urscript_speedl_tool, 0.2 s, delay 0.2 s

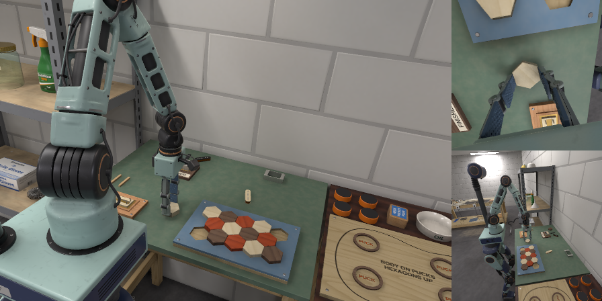R -123 635 825, 0 100 0, -23 -1 -97, 51. Base. Camera 657, 4 47 88, 100 -8 0

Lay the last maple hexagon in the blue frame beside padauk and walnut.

speedl(in_tool([0.126, 0.089, -0.097, 0.01, 0.00, -0.39]), a=5)
rq_move(175)
set_base([0.000, 0.000, 0.00])
